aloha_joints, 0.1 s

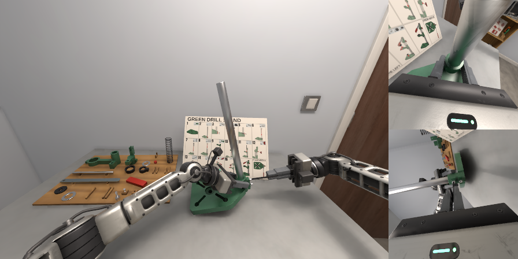R joints 67 65 -77 63 -20 82 -11, 492 -318 122, 13 95 -28, -1 -28 -96, 4. L joints 59 1 -65 71 -95 38 -30, 502 -215 94, 15 -91 -39, -97 -20 9, 38. Torso joints 356. Base. Head -5 21. Camera 133 -8 448, 93 -8 -36, -8 -100 0
[1.025, 0.025, -1.132, 1.235, -1.657, 0.668, -0.522, 0.34, 1.176, 1.140, -1.350, 1.107, -0.341, 1.425, -0.190, 0.04, 0.356, 0.000, 0.000, 0.000, -0.083, 0.365]

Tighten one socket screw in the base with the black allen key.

[1.022, 0.029, -1.130, 1.245, -1.657, 0.662, -0.524, 0.01, 1.136, 1.137, -1.277, 1.112, -0.377, 1.434, -0.631, 0.00, 0.356, 0.000, 0.000, 0.000, -0.082, 0.365]
